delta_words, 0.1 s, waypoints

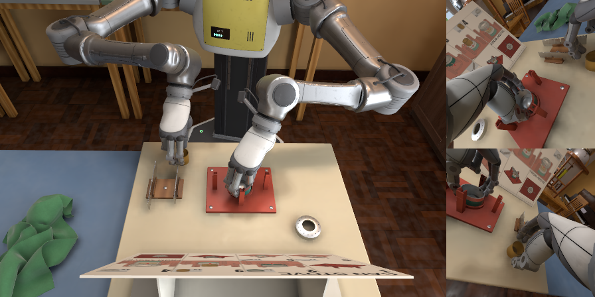R -101 631 577, -1 100 -3, -21 -3 -98, 45, tips 14 20 134, 25 81 135, 7 81 135, -11 43 71. L 54 624 479, -2 100 0, 53 1 85, 46, tips 13 -19 134, 25 -80 136, 7 -81 135, -11 -46 60. Camera 667, 1 73 68, 100 -2 0

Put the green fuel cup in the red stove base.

R right 0 close 1t501502500i500499500m500499500r500500501 L close 14t500488498i499506499m500506499r500501501
